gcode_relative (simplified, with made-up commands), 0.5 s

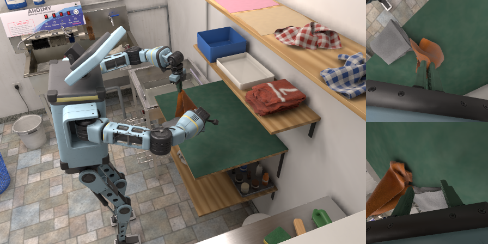R 573 -119 982, 11 57 -81, -20 -79 -58, 56. L 541 114 1093, 6 0 -100, 76 65 5, 5. Base. Camera 157 -1357 2092, 20 75 -64, 95 -30 -5

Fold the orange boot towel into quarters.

T1 G91 G1 X2.0 Y-8.6 Z-7.4 A5.1 B-3.3 C6.7 S56.5
T2 G91 G1 X12.6 Y-4.4 Z26.2 A0.6 B-1.0 C-9.1 S6.3
